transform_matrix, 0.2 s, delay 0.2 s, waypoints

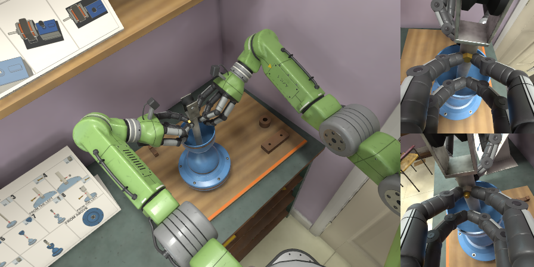R 550 -24 1157, 3 87 -49, 97 -14 -19, 6, tips 18 -11 146, 18 11 146, -18 5 145, -18 -5 145. L 560 34 1157, -18 -81 -56, -98 13 11, 6, tips 18 11 146, 18 -11 146, -18 -6 145, -18 3 145. Base. Camera 130 231 1786, 50 -28 -82, -63 -77 -12
right matrix: 0.229 0.973 0.029 0.550 0.472 -0.137 0.871 -0.024 0.851 -0.185 -0.491 1.157; gripper: 0.006; thumb: 0.018 -0.011 0.146; index: 0.018 0.011 0.146; middle: -0.018 0.005 0.145; ring: -0.018 -0.005 0.145
left matrix: 0.018 -0.984 -0.176 0.560 -0.572 0.134 -0.809 0.034 0.820 0.115 -0.560 1.157; gripper: 0.006; thumb: 0.018 0.011 0.146; index: 0.018 -0.011 0.146; middle: -0.018 -0.006 0.145; ring: -0.018 0.003 0.145
base: 0.000 0.000 0.000

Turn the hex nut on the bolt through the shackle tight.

right matrix: 0.397 0.915 -0.068 0.548 0.444 -0.127 0.887 -0.024 0.803 -0.383 -0.457 1.158; gripper: 0.000; thumb: 0.019 0.019 0.127; index: 0.017 -0.029 0.119; middle: -0.018 -0.032 0.117; ring: -0.018 0.032 0.117
left matrix: 0.023 -0.984 -0.178 0.560 -0.570 0.133 -0.811 0.034 0.821 0.121 -0.558 1.156; gripper: 0.000; thumb: 0.018 -0.018 0.128; index: 0.019 0.029 0.118; middle: -0.018 0.030 0.118; ring: -0.018 -0.034 0.116
